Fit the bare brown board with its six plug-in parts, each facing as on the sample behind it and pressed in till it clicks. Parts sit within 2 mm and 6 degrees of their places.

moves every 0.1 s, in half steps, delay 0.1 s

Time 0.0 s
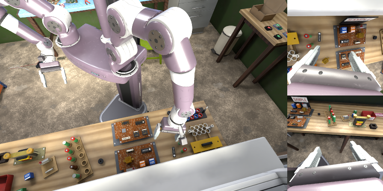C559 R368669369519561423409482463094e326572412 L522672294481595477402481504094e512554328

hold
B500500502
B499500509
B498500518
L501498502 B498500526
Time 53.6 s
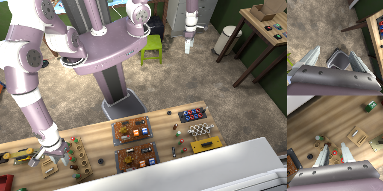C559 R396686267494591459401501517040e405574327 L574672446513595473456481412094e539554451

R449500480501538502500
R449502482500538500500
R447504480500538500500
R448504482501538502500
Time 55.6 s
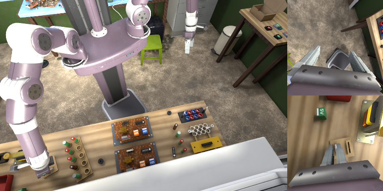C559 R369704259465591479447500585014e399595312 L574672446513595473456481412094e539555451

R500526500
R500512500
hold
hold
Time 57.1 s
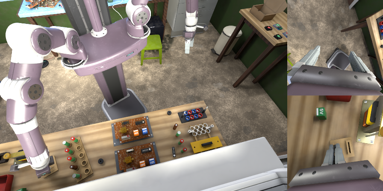C559 R369701259465591478447500585009e399593313 L574672446513595473456481412094e539555451

R498410501
R498418501
R499432503
R501460502
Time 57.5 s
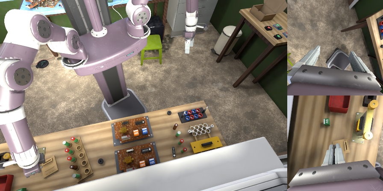C559 R369681259465591478447500585009e399574316 L574672446513595473456481412094e539555451

hold
hold
R497498499
R498498501
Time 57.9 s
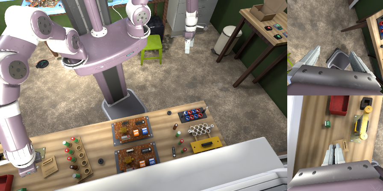C559 R369678259465591478447500585009e400573316 L574672446513595473456481412094e539555451

hold
B500506500
B501518500
B502531500
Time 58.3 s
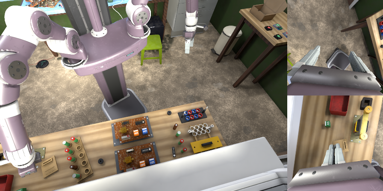C559 R370678259465591478447500585009e402573318 L575672447514595473456482412094e541555452

B502542500
B503551500
B503559499
B504564499
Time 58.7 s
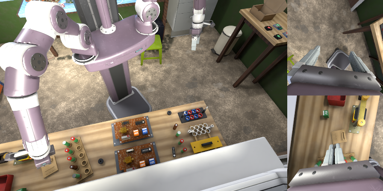C559 R384678268465591478447500585009e415573325 L589672455513595473456481412094e554555460

B504565499
B504564500
B503562500
B503557500
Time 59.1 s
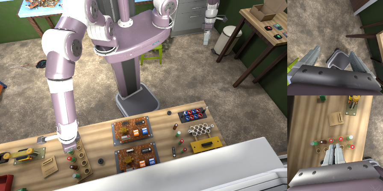C559 R407678282464591478447500585009e437573340 L613673469513595473456481412094e577555474

R498500501499498498500 B502548499
B502538500
B502526500
B501513500
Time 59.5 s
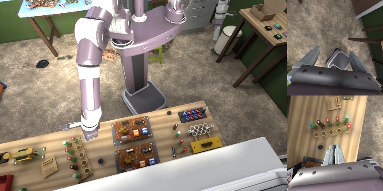C559 R427677295465591478447500585009e457573352 L632673482513595473456481412094e597554486

hold
hold
hold
hold
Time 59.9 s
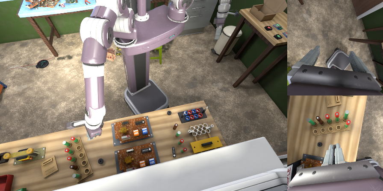C559 R428678295465591478447500585009e458573352 L633672482513595473456481412094e598554486

hold
hold
hold
hold
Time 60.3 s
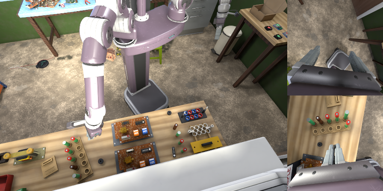C559 R428678295465591478447500585009e458573353 L634673482513595473456481412094e598555487

R517506515500504500500
R539512532500510500500
R558518548500516500500
R570524560500518500500
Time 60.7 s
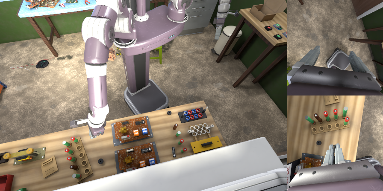C559 R432679298464591479449500586009e461573354 L633672482513595473456481412094e598555487

R576528564500520500500
R578530566500522500500
R578534566502522499500
R576538564502520499500
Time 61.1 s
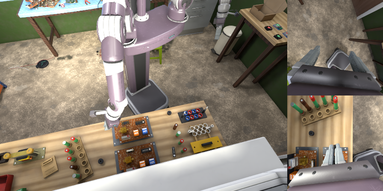C559 R448685311461591484463501593009e471575359 L633672482513595473456481412094e598555487

R569544558502518499500
R556548549502516499500
R534546530
R514540514
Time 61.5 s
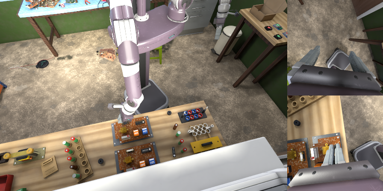C559 R463694323459591490475500597009e481580361 L634673482513595473456481412094e598555487

R503524503499500498500
R500508500
hold
hold
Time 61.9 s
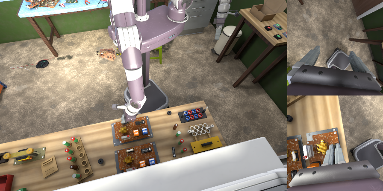C559 R465700324460591490477500597009e482585360 L633672482513595473456481412094e598555487

R499504498
R499512496
R499516496
R499516498
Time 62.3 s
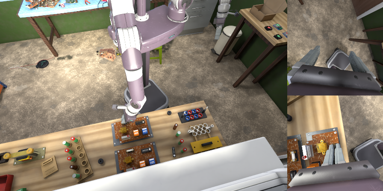C559 R465701324460591490477500597009e482587360 L633673482513595473456481412094e598555487

R500512500
R498508501
R498504501
R498504501
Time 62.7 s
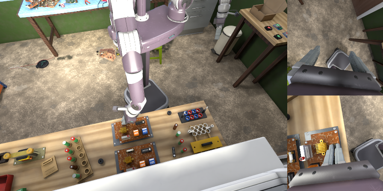C559 R465703324460591490477500597008e482589359 L634673482513595473456481412094e598555487

R498504501500500500500
hold
hold
R498510501
R498518501
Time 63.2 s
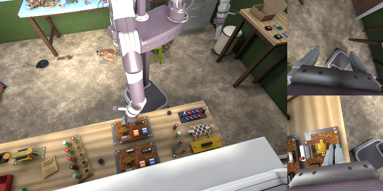C559 R465704324459591490477500597008e483589359 L634673482513595473456481412094e598555487

R498520501
R498522501
hold
hold
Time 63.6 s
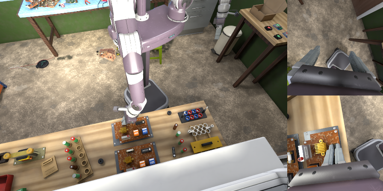C559 R465705324459591490477500597009e483590359 L633673482513595473456481412094e598555487

R498506501
R498498501
R498496501
hold
R498494501
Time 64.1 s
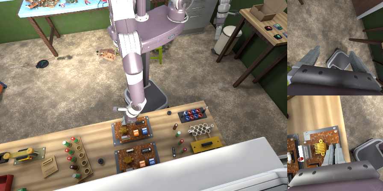C559 R465705324459591490477500597009e483590359 L633672482513595473456481412094e598555487

hold
R498494501500500500510
hold
hold
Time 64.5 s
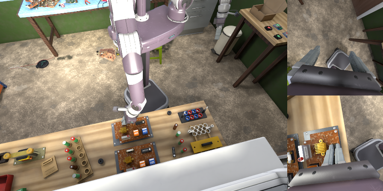C559 R465704324459591490477500597019e483589359 L634672482513595473456481412094e598554487

hold
hold
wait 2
R500474500500500500513
R506450498500498500500
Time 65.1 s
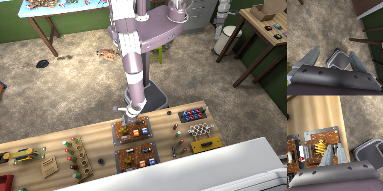C559 R465704324459591490477500597019e483589359 L633672482513595473456481412094e598555487

R526442483500488500500
R546452471500476500500
R561466458501466502500
R568480455499462503500
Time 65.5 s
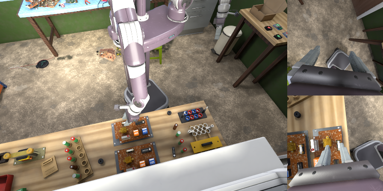C559 R470694321460591486468500595032e485581361 L633672482513595473456481412094e598555487

R570490455498462501500
R572494454500462500500
R572496454500462500500e530514499 Le502500499
R572498454497460499500
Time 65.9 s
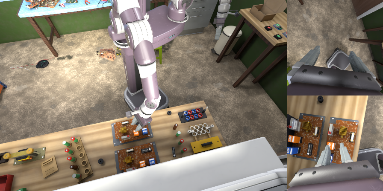C559 R486691311464590476443499582032e493581360 L634673482513595473456481412094e598555487

R573498456497460499500
R573500456498460501500
R573500456498460501500
R573498456499460498500
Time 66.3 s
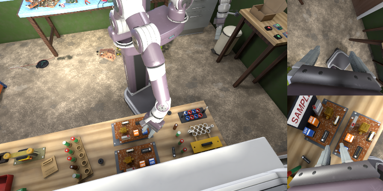C559 R501691301472589465422499562032e499584359 L634672482513595473456481412094e598554487

R573498456499462498500
R573500456497462499500
R575502455497460499500
R575504457497460499500
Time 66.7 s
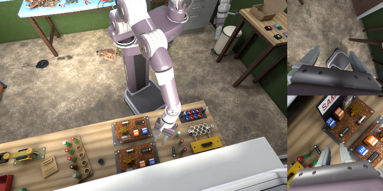C559 R518691292482589458407499538032e505588356 L634673482513595473456481412094e598554487

R573508457499460498500
R568516460499462496500
R549528472497466497500
R527534482497472499500
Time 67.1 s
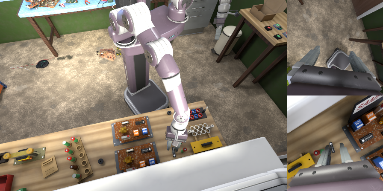C559 R535694282497589454400500507032e510596352 L634673482513595473456481412094e598554487

R510524494499484498500
R501508497
hold
hold
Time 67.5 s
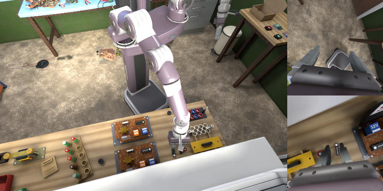C559 R538698280501589454400500497032e510599351 L634673482513595473456481412094e598554487

hold
hold
hold
R496498500
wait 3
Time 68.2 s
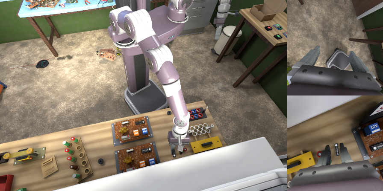C559 R537698280502588453400500497032e510599350 L634673482513595473456481412094e598554487

R497516499500500500495
R497532497
R494542496
R495542498
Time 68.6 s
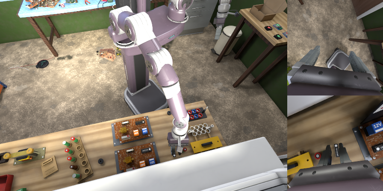C559 R537702280501589454400500497027e510603350 L634673482513595473456481412094e598554487

R497536499
R498524501
R499512503
R498502501
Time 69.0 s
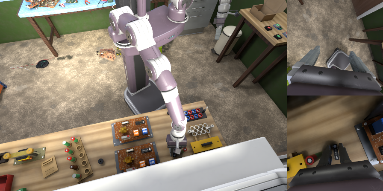C559 R537709279501589454400500497027e510611350 L634673482513595473456481412094e598554487

hold
hold
R498476501498498501505
R498454501
R499442498
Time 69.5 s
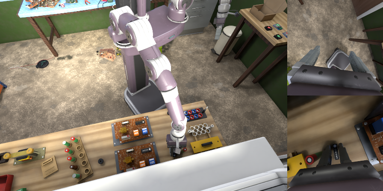C559 R537706279502588453400500496032e510606350 L634673482513595473456481412094e598554487

R496450501
R496470501
R498490501
hold
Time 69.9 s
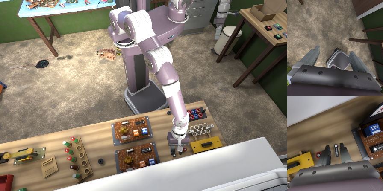C559 R537698279502588453400500496032e510600350 L634673482513595473456481412094e598554487

hold
R496516501502502499495
R496532500
R497544499
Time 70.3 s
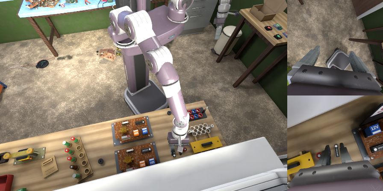C559 R537701279501589454400500497027e510603350 L634673482513595473456481412094e598554487

R497546499
R498538501
R498526501
R498512501
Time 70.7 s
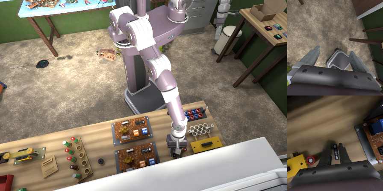C559 R537709279502589454400500497027e510611350 L634673482513595473456481412094e598554487

R496510501500500500500
hold
hold
R496498500497500503500
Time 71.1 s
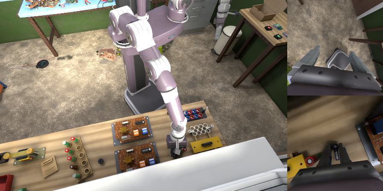C559 R537710279503589454400501497027e510611349 L634673482513595473456481412094e598555487

R495490498
R497488497495498504500
hold
hold
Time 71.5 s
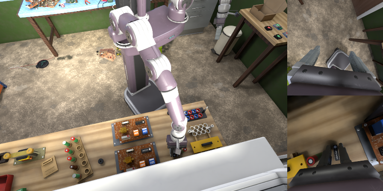C559 R537709279501588453400500496027e510610350 L634673482513595473456481412094e598555487

hold
R498474501500500500505
R496452501
R496444501
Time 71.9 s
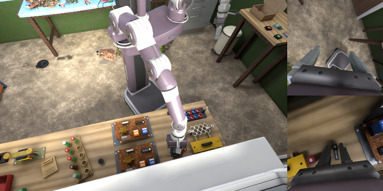C559 R537705279501588453400499496032e510605350 L634673482513595473456481412094e598554487

R496452501
R498470501
R498488501
hold
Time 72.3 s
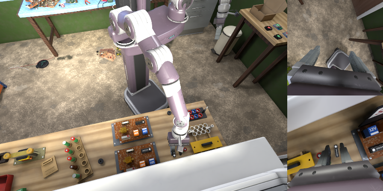C559 R537697279501588452400499496032e510599350 L634673482513595473456481412094e598554487

hold
R498516501501502497495
R498534501
R498546501
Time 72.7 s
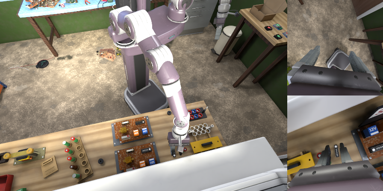C559 R537698279501588453400499496027e510600350 L634673482513595473456481412094e598554487

R498548501
R499540503
R497526503
R498510501
